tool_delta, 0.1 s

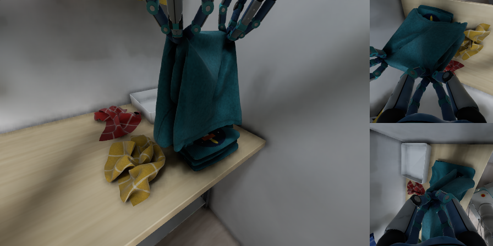R 95 -13 336, -28 82 51, -9 50 -86, 1, tips 0 -5 124, 9 0 124, 0 9 124, -11 0 124. L -10 -11 237, 0 82 57, 0 57 -82, 4, tips 0 5 123, 12 0 122, 0 -12 121, -4 0 124. Base. Head 5 32. Camera 1110, 0 53 85, 100 0 0

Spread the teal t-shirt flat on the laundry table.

R499497501500500500499t500531475i461500462m500461463r541500462 L499497501500500500496t500472477i464500468m500532473r538500460 B500500500
